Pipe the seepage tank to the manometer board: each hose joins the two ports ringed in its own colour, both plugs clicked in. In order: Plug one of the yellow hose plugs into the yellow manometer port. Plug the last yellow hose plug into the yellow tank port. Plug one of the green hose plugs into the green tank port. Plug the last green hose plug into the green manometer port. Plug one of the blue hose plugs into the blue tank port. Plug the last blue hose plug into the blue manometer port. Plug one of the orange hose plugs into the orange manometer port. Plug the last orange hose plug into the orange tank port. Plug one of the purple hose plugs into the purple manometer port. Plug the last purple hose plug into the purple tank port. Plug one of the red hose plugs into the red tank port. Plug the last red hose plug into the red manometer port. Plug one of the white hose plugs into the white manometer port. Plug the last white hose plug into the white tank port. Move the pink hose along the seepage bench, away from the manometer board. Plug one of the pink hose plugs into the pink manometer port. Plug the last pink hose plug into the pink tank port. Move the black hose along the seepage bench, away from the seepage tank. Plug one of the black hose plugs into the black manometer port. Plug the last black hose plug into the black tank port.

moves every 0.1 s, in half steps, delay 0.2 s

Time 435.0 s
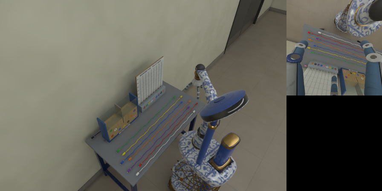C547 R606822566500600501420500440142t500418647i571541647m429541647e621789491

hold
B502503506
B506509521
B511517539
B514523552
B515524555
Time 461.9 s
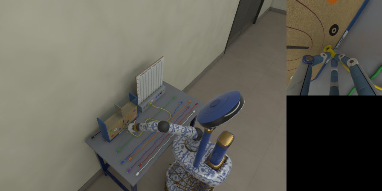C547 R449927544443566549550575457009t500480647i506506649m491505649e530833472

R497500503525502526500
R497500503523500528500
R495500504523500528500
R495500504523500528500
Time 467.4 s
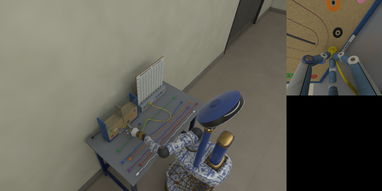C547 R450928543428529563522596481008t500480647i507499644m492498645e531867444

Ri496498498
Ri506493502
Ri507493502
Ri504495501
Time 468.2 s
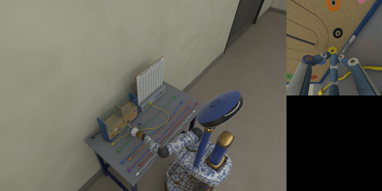C547 R449928544428529563522596481009t500481647i501503642m512492631e530867445

hold
hold
R514494486t500504500i512505504m485510511
R530484470t500498499i517507504m470519515
R537468456500494497500t500497500
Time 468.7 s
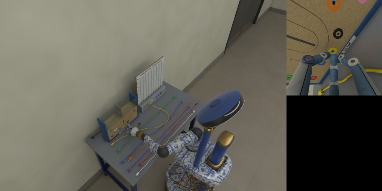C547 R449928544428529563522596481009t500480647i501503643m512492631e530867445

R529458444499486496500
R502466433498472494500t500499500m492504502
R474480425498458491500e505424525
R457492427495450488500e493430542
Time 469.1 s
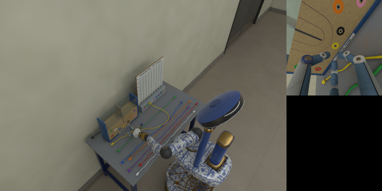C547 R455922535426531559524595481024t500479647i517510646m485509646e536859439

R450498427495448488500e487444553
R445508437495448488500e476466562
R439522452495448488500
R440532472495452488500
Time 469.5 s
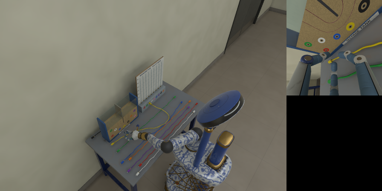C547 R447920519413537532536593489026t500479647i518510647m481510646e536845445

R446538488495460491500
R456534497496470493500
R466528500498476494500
R479516500
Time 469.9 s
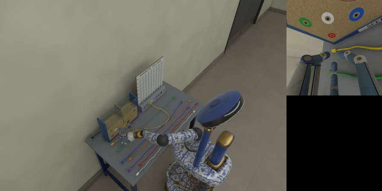C547 R435926511411545502545589501027t500479647i518510647m481510646e528846459

R491508502499494498500
hold
R500500500
hold
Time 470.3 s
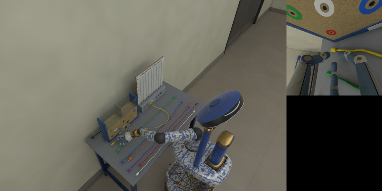C547 R430930510412547492547588505027t500479647i518510647m481510646e524850466

hold
hold
Rt500502500i498499500m502499500
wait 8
R477510504
R455522506
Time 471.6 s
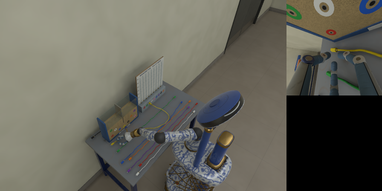C547 R430930510412547491547588505022t500481646i516509647m483509646e524850466

R453530506500498500500
R463530502
R473528502
R482524500
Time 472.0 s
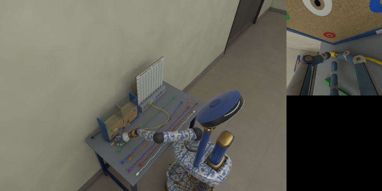C547 R423934511412547490547588505022t500481646i516509647m483509646e522856469

R492516499
Rm500504501
Ri504509503m500508502
Ri505514504m500513503
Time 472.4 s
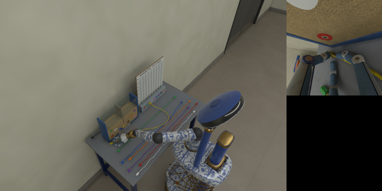C547 R419938511412547490547588505019t500481646i515505645m484506646e521861472

Ri492505502m511503501
Ri480498495m521497493
R497512500m520497493
Ri491500498m508500497
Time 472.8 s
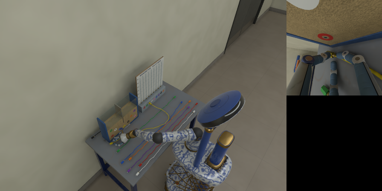C547 R419938511412547490547588505015t500481647i512505646m488506647e521861472

Ri497502500m506501499
Ri498501500m505501499
Ri498501501m504500500
hold
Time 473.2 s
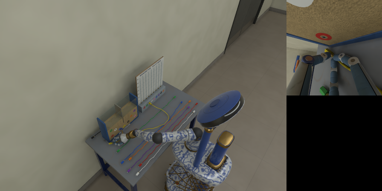C547 R418938511412547490547588505006t500481646i506502645m493503645e520861472

hold
Rm508500497
Rm511499496
Rm514499495
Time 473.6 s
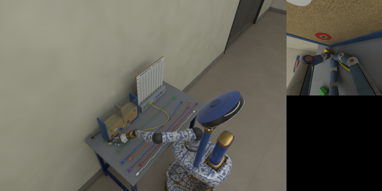C547 R418939511412547490547588505005t500481646i506501646m494502646e520861472

Rm515499494
Rt500504500i506507500m501504498
R500500500t500499500i512512500m484511499
R498498501t500497500i514514500m480513499
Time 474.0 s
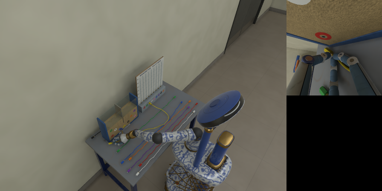C547 R418939511412547490547588505005t500481646i508500647m496501647e520861472

R501498502i514514501m479513500
R501502502i511513501m484512501
R501504502i508512501m489511501
R501504502i506511502m493509502
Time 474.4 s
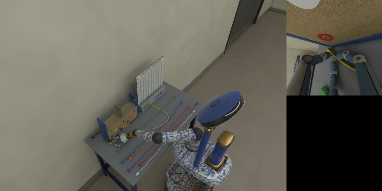C547 R418937511412547490547588505024t500479647i518507644m482508644e521860472

Ri504510503m496508503
Ri503509503m499507503
R503508500i502508503m501506503
Ri500507502m503505502
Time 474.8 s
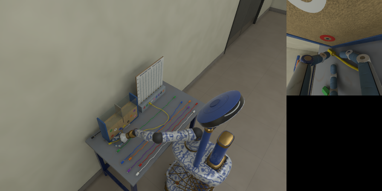C547 R418936511412547490547588505034t500479647i522512645m474513645e521860472

R501508502i499507502m504505502
R503494500i498506502m505504501
R507474502i497506501m506504501
R525466502i497504501m505502500
R546470506i497496499m503496499
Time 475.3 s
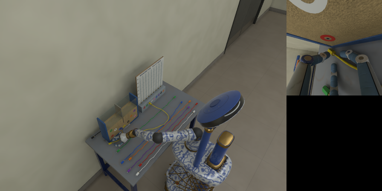C547 R418936511412547490547588505034t500479647i522514648m477514648e521859472

R549484506i498493499m501495499
R542492504m500495499
R527496504i499497499
R511498501
